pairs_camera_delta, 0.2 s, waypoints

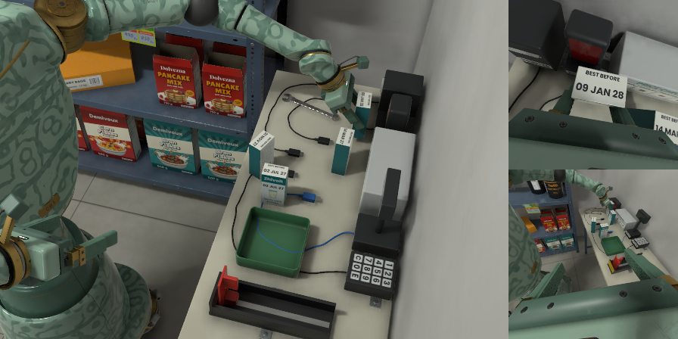R -270 95 904, 48 -22 85, 88 16 -45, 110. L 266 -135 1468, 60 60 53, -21 75 -62, 55. Base. Camera 1124, 0 -63 -77

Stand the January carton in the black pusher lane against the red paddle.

R: position x=-1 y=+0 z=+0 rotation rx=+0.0 ry=+0.1 rz=+0.0 | L: position x=-2 y=-31 z=-40 grip=-3 | base forward=+0 left=+0 turn_left=+0.0
